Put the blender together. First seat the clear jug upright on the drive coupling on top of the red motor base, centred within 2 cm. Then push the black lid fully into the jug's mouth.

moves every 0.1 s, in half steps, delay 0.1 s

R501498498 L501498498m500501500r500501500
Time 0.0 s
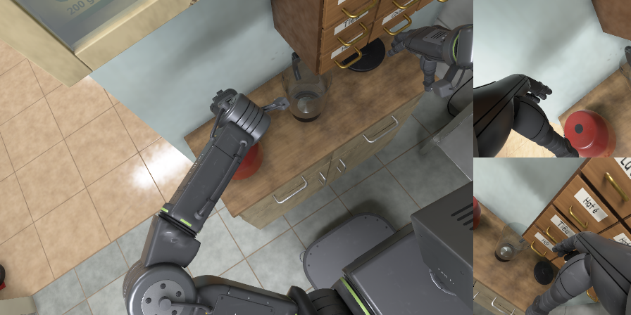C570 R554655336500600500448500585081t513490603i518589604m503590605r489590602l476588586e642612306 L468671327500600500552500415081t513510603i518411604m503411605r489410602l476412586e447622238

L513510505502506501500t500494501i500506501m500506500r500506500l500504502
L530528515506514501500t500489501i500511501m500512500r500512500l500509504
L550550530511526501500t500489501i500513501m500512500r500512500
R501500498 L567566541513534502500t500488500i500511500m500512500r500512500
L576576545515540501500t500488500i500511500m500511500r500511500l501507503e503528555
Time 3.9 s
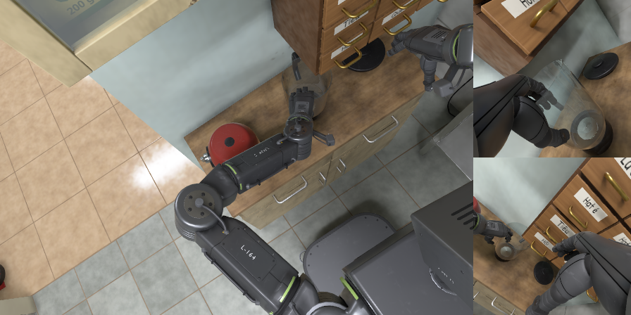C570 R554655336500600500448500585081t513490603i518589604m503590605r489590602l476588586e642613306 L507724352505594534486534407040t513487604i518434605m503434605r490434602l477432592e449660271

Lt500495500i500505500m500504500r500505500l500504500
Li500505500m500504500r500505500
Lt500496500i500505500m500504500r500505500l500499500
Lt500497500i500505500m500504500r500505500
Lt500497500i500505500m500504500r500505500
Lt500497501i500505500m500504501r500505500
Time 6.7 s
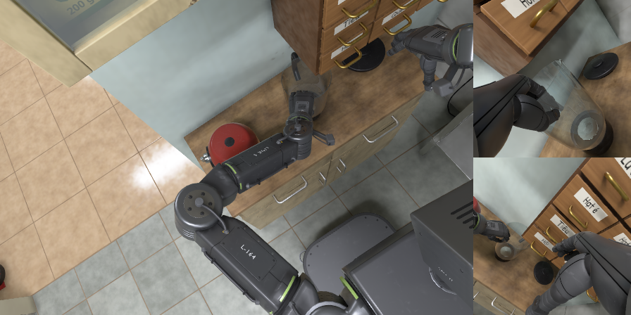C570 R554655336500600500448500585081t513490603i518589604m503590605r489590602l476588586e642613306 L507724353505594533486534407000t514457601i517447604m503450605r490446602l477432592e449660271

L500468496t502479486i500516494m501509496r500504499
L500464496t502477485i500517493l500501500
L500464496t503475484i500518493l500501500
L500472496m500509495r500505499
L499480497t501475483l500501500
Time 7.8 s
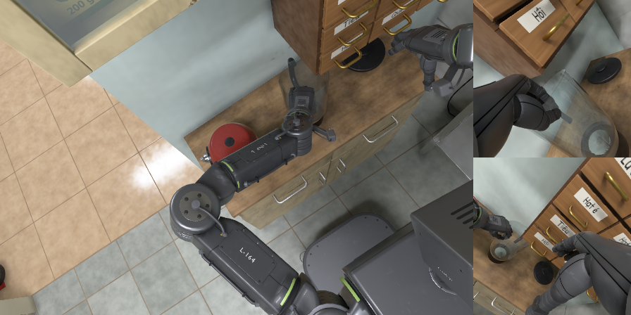C570 R554655336500600500448500585081t513490603i518589604m503590605r489590602l476588586e642613306 L507716352505594533486533407000t516458602i516448604m503451604r490449602l477434592e449655270

hold
Lt498476484l500501500
L502500496500500500500t498487493i501509497m501504498r500502499
L502502492t500499500i500501500m500500501r501500500l500499500
L502504487502498501500t500501500i500499500m500499500r500499500
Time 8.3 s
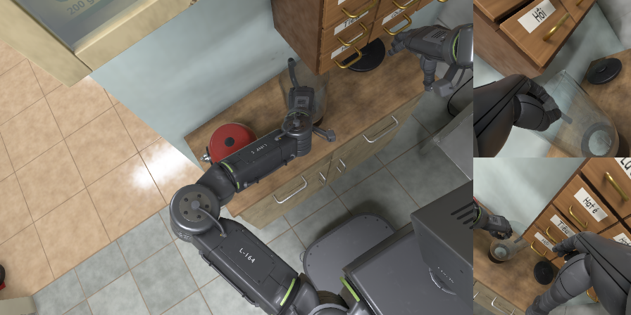C570 R554655336500600500448500585081t513490603i518589604m503590605r489590602l476588586e642613306 L507717352505594533486533407000t516458601i516447604m503451605r489449602l477435592e448655270

L502508483t500502500i500498500m500498500r500498500l500497500
L503514481502496501500t500502500i500498500m500498499r500497500l500497500e496508498
L502518479500494500500t499503500i500497500m500497500r500497500l500496500
L503522477500494500500t498516501i500492500m500493500r500493500l500493500
L504524475500492500500t496521502i501493501r500495500l500495500
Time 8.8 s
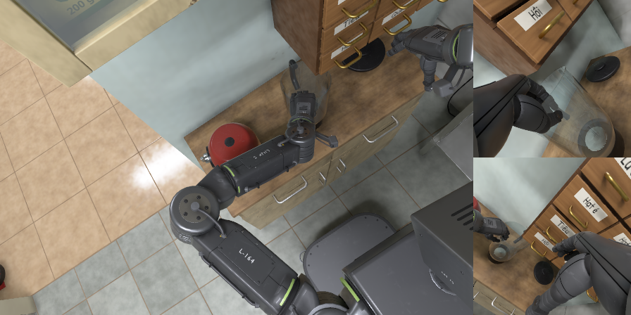C570 R554655336500600500448500585081t513490603i518589604m503590605r489590602l476588586e642613306 L508720349504594534489534407007t516464602i516442605m503446605r489444602l477429592e448657269

L505526478500492500500t496522502i501496501r500497500l500499500
L503526481500492500500t496516501i502501501
L503522486t498506501i501503500l500503500
L504516488500496500500t500497500
L502510492t501494500l500504500
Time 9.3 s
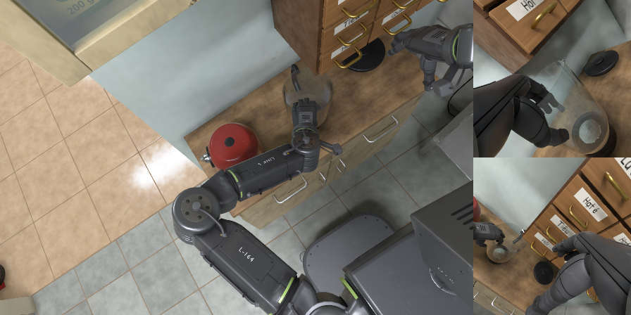C570 R554655336500600500448500585081t513490603i518589604m503590605r489590602l476588586e642613306 L508725345502594534493534406032t512486605i517440606m503442605r489441602l477429592e447663270

Li500501500
Lt500497500l500503500
Ll500504500
Ll500505500
Ll500505500
Lt500498500i500504500m500502501r500503500l500500499
Lt500496500i500506500m500504501r500505500l500504500
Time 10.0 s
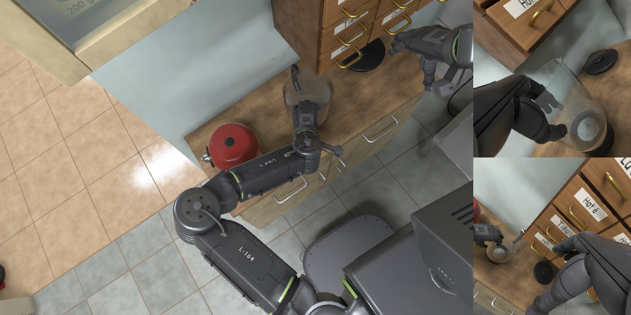C570 R554655336500600500448500585081t513490603i518589604m503590605r489590602l476588586e642613306 L509725345502594534494534406026t513480604i517441606m503442605r489441602l477437592e447663270

Lt500496500i500506500m500504500r500505500l500505500
Lt500496500i500506500m500506500r500505500
Lt500496500i500506500m500506500r500505500l501500500
Lt500496500i500506500m500505500r500505500l500498500
Lt500496500i500506500m500506500r500505500
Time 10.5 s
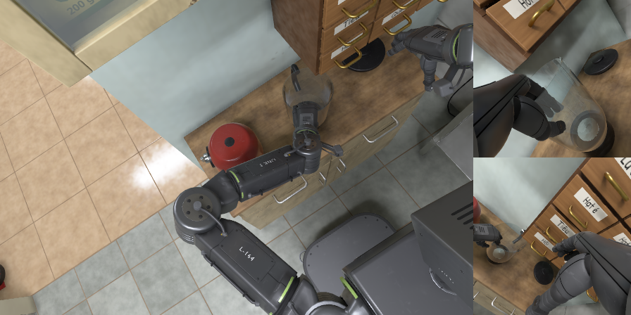C570 R554655336500600500448500585081t513490603i518589604m503590605r489590602l476588586e642613306 L509725345502594534494534406012t513474604i517451606m503450606r489449602l477440592e447663270

Lt500496500i500507500m500506500r500505500
Lt500496500i500504500m500506500r500505500
Lt500496500i500501499m500505499r500506500
Lt500499499i500502499m500501499r500506500
Lt501485494i499512495m501503498r500502499l500501500
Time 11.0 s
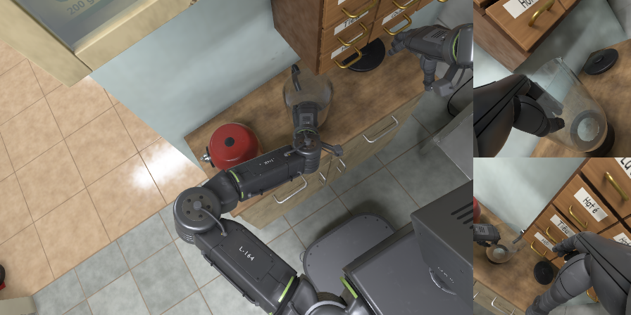C570 R554655336500600500448500585081t513490603i518589604m503590605r489590602l476588586e642613306 L509726345502594534494534406002t513471605i518455606m503458605r489455603l477439592e447663270

Lt504471485i498518492m501506496r501505498
L499496497t506461477i498520489m501509495r501506497l500502500
L499490497t505463478i498518490r501505498l500502500
L499484497r501507497
L500476496i498519490m499508496l501503500
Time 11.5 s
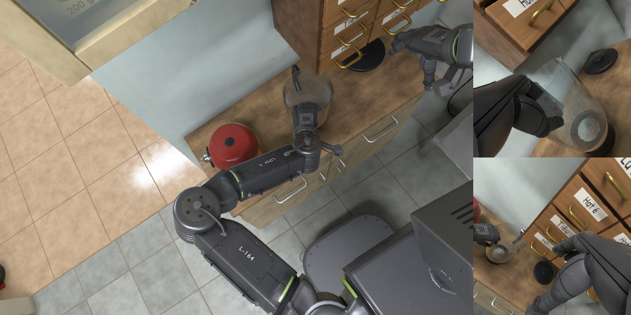C570 R554655336500600500448500585081t513490603i518589604m503590605r489590602l476588586e642613306 L508725345502594533494533406000t513469604i518459605m505460604r489456603l476441592e447663270

L502468496
L502464496
L501466498l500503499
L499468497504498500500e498482495
L499476497e499486497
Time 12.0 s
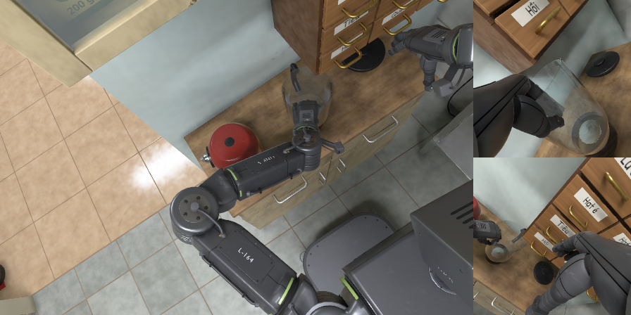C570 R554655336500600500448500585081t513490603i518589604m503590605r489590602l476588586e642613306 L509720345502595533494533406000t514470604i517459605m506460604r489457603l477444592e447659269

L500484496506500501500e497492496
hold
L500494496
Lt504464479m498508495r502507497l501501500
L499494497504500500500
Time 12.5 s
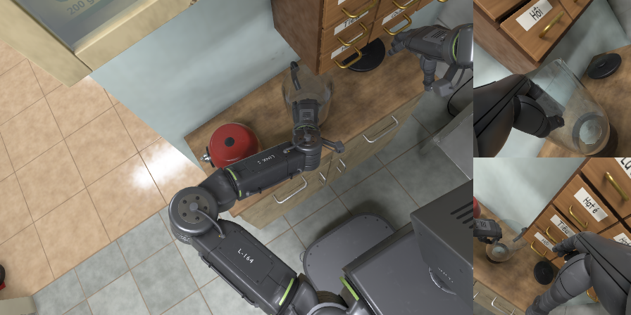C570 R554655336500600500448500585081t513490603i518589604m503590605r489590602l476588586e642613306 L509719345502594534494534406000t514470604i517459605m506461604r489457603l476446591e447657269

hold
hold
L485494477504498500500
L469492455
L451488434504496500500e455498434
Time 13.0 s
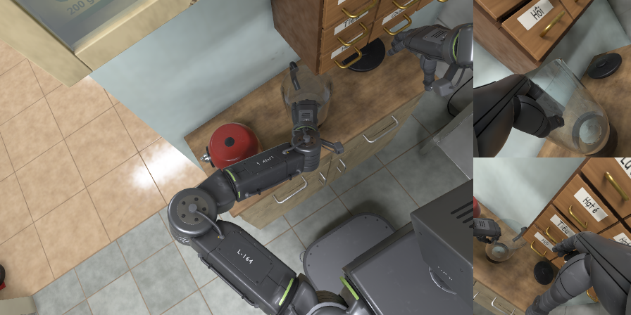C570 R554655336500600500448500585081t513490603i518589604m503590605r489590602l476588586e642613306 L507719344502594534495534406000t514470604i517459605m504461604r490457603l477446591e447658268

L440478424504494500500i498518491m500507496e452488419
L446448434504494500500
L460414450504494500500
L476384472504492502500i498517491m498508494e492422444
L484368487504492502500e506410454
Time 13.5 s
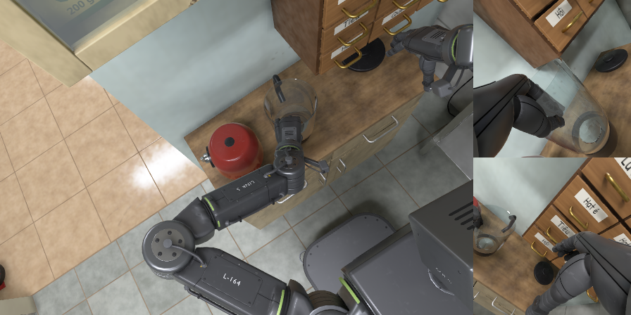C570 R553655336500600500448500585081t513490603i518589604m503590605r489590602l476588586e642613306 L496707331501594535499535406000t514470604i518459605m506461604r490458603l477446591e438650251

L485360494504492502500e513406453
L478358495505492503500
L454370485506492501500m500507496r500506496
L427390476504492500500
L401426465504490500500
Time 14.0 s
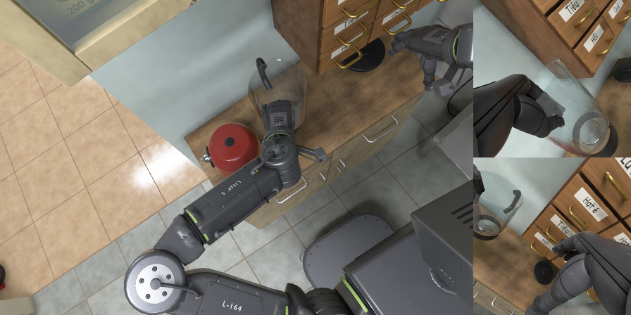C570 R554655336500600500448500585081t513490603i518589604m503590605r489590602l476588586e642613306 L491683330498593535504536407000t514470604i517459605m503461603r489458603l477446591e439636242

L383458460504490500500m502505497r502507496e480518395
L376486457504490502500
L379502456504490502500
L391510458504492502500t503464479m500507496r501505497
L409516462505492503500
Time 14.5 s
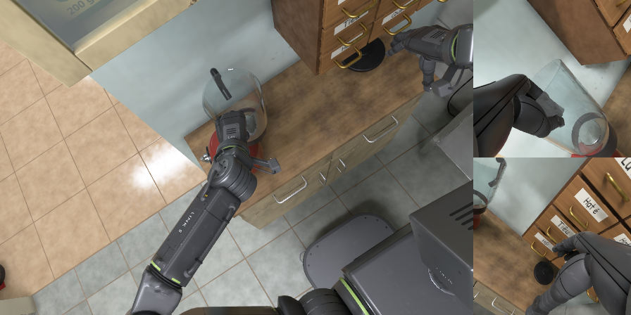C570 R553655336500600500448500585081t513490603i518589604m503590605r489590602l476588586e642613306 L466677322496593536510536407000t514470604i517459605m505461604r490458602l477446591e435640219

L439522471m499508495
L464526479
L486520488
hold
hold
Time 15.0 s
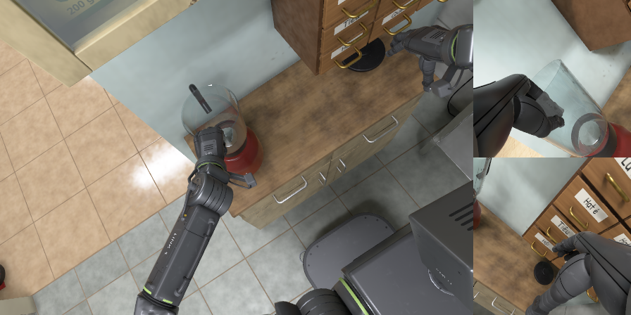C570 R553655336500600500448500585081t513490603i518589604m503590605r489590602l476588586e642613306 L454683317495593536513537408000t514470604i517459605m505461604r490458602l477446591e433649209

hold
hold
Li498516492m499508494r500504497
hold
L504492497
L505492498i498515493m500508495
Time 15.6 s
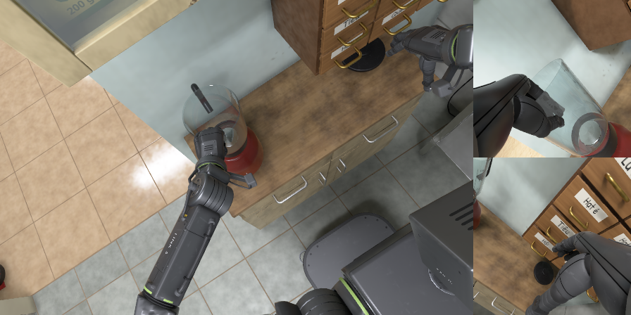C570 R553655336500600500448500585081t513490603i518589604m503590605r489590602l476588586e642612306 L455683317495593536513537408000t514470604i519459605m504461603r490457602l477446591e433649209

hold
hold
Li499517491m501507495
hold
hold
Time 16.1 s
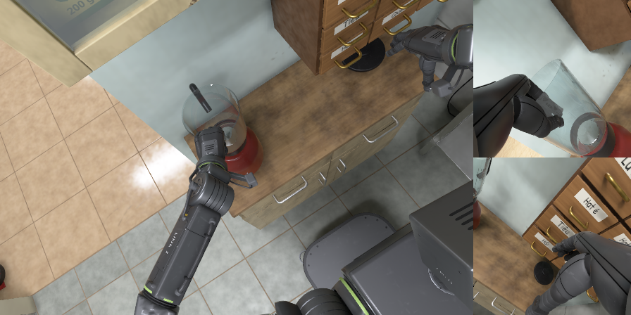C570 R553655336500600500448500585081t513490603i518589604m503590605r489590602l476588586e642612306 L455683317495593536513537408000t513469604i517459605m503461603r490457601l477446591e433649209

L502494496
L501496498
L501498498
L501498498
L499500497
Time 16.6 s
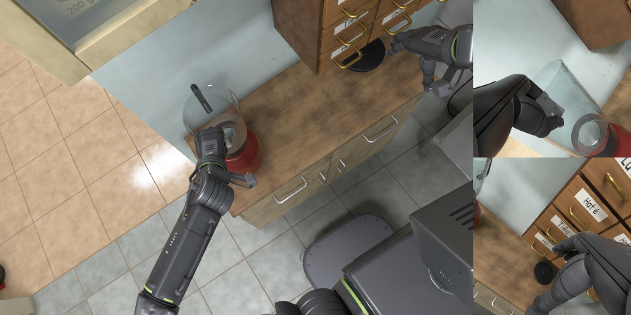C570 R553655336500600500448500585081t513490603i518589604m503590605r489590602l476588586e642612306 L455684317495593536513537408000t513469604i517459605m503461603r490457601l477446591e433649209

L501504498
L501506498
L502508496
L502506496
L504508497t503464478i499516492r501504498
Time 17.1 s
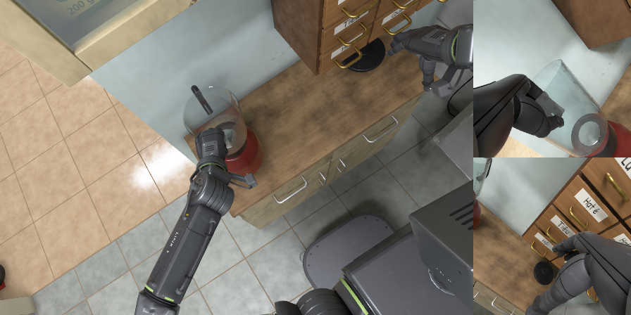C570 R553655336500600500448500585081t513490603i518589604m503590605r489590602l476588586e642612306 L454686317495593536513537408000t513469604i517459605m503461603r490457601l477446591e432650209

L504508497
L504508497
L502508496
L502508496e503496504
L502494496e502500501
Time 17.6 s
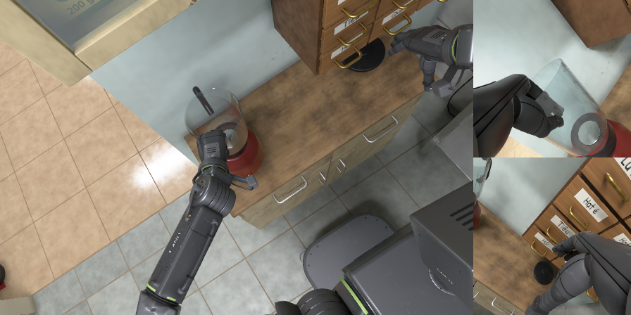C570 R553655336500600500448500585081t513490603i518589604m503590605r489590602l476588586e642612306 L455688317495593537513537408000t513469604i517458605m503460603r490457601l477446591e432651210

Lt503465479m501508495r500504498e498500504
hold
hold
Li498516492m499510493
hold
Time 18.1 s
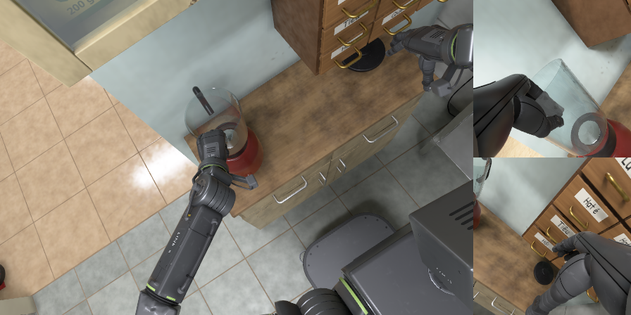C570 R553655336500600500448500585081t513490603i518589604m503590605r489590602l476588586e642613306 L455688317495593536513537408000t513469604i518458605m506460603r489456602l477446591e432650210

L501498498500500500500t501470485i499513495m498510494r501503498
Lt500488496i499505498m500503498r500501499
Lt500501500i500500499m501500500r500499500
Li502499499m501498500l500498500
Lt500500499i501497500m501497500r500498500l500497500
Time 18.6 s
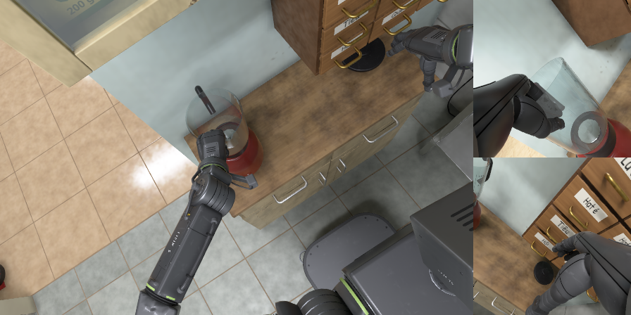C570 R553655336500600500448500585081t513490603i518589604m503590605r489590602l476588586e642613306 L454688317495593535513535407001t513473605i517458605m505460603r490456601l477446591e432650210

Lt501500499i500497499m501497500r500497500l500497500
Lt500502499i500491499m501493501r500493500l500495500
Lt500509500i500484498m500487502r500492500l499492501
Lt500513500i500480500m499483501r500489500l499485501
Lt500513501i500483501m499486501r500486501l500485500
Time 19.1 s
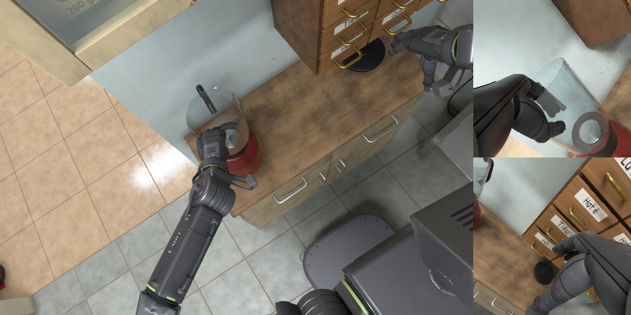C570 R554655336500600500448500585081t513490603i518589604m503590605r489590602l476588586e642613306 L455688317495593536513536408017t513478604i518447604m506449605r490448601l476438592e432650210

Lt500507500m500490500r500487501l501491499
Lm498493500l501499499
Li500499500m498496500l500503500
Ll500503500
Ll500504500
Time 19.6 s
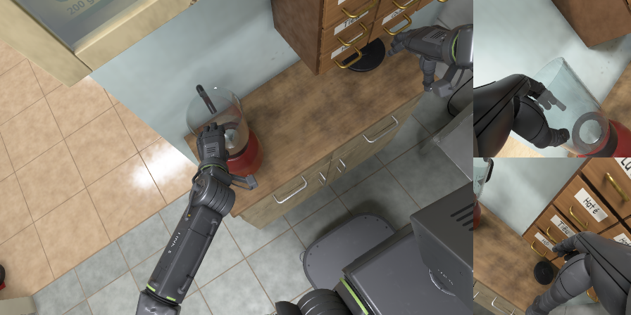C570 R553655336500600500448500585081t513490603i518589604m503590605r489590602l476588586e642613306 L454688317495593536513537408040t513487604i517434605m504434605r490434602l477430592e432650210

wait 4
L503500499
hold
hold
hold
R512522511494504499500 L501484498
R524546523486508497500 L501470498
R538574540477514497500 L501454498
R547590549472518497500 L503446499
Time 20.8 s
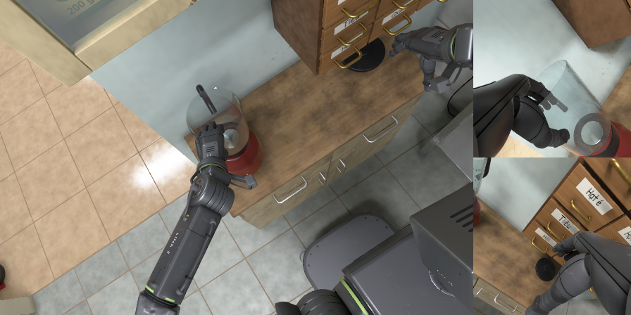C570 R555659338501600495450505587081t513490603i518589604m503590605r489590602l476588586e642614308 L454685317495593536513537408040t513487604i517434605m504434605r490434602l477432592e432650210

R553602554469520495500 L503438499
R555606555469520495500 L504438497
R555606555470520493500 L504436493
R556608553473518495500 L503440486
R557608552475518496500 L506454467
